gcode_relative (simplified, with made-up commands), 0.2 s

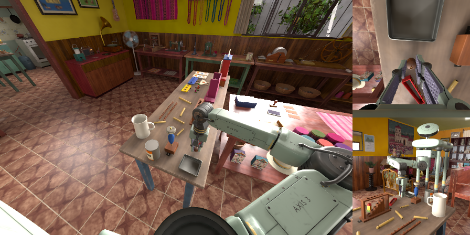R 633 66 37, 0 0 -100, 1 100 0, 21. Base. Camera 235 31 584, 71 27 -65, 36 -93 0

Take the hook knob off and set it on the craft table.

G91 G1 X-0.4 Y-0.3 Z-11.4 A0.0 B0.0 C0.0 S10.3
